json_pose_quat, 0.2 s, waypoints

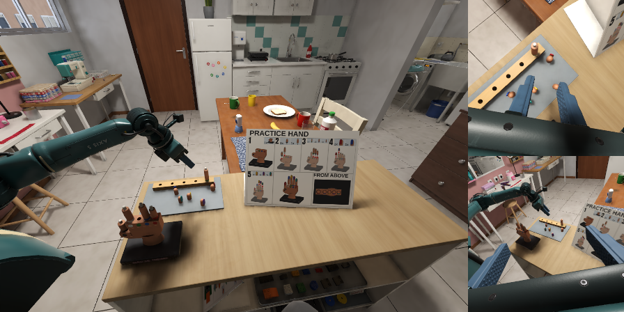R 299 -150 516, 42 84 -35, 90 -43 3, 110. L 530 335 198, 42 -23 -88, -48 -88 1, 34. Base. Camera 112 27 583, 77 25 -59, 31 -95 0
{"right": {"position": [0.299, -0.150, 0.516], "rotation": [0.292, -0.691, -0.444, -0.490], "gripper": 0.110}, "left": {"position": [0.530, 0.335, 0.198], "rotation": [0.064, 0.939, -0.239, 0.238], "gripper": 0.034}, "base": [0.000, 0.000, 0.000]}

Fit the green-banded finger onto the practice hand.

{"left": {"position": [0.583, 0.326, 0.161], "rotation": [0.045, 0.954, -0.173, 0.240]}}
